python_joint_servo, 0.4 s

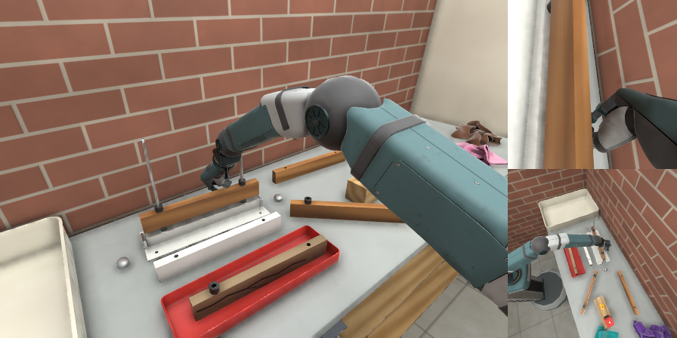R joints -6 61 60 23 -43, 805 65 51, 16 -40 -90, 77 63 -14, 1, tips 15 36 125, 21 60 127, 6 43 74. Torso joints 616. Base. Camera 105 299 527, 79 -39 -48, -46 -89 -3
arm.servo_j([-0.103, 1.066, 1.044, 0.401, -0.750])
arm.gripper.move(0.001)
arm.move_thumb(0.015, 0.036, 0.125)
arm.move_index(0.021, 0.060, 0.127)
arm.move_middle(0.006, 0.043, 0.074)
torso.move(0.616)
base.move(0.000, 0.000, 0.000)

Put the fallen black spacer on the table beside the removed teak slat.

arm.servo_j([-0.124, 0.986, 1.024, 0.500, -0.750])
arm.gripper.move(0.000)
arm.move_thumb(0.016, 0.041, 0.123)
arm.move_index(0.021, 0.054, 0.126)
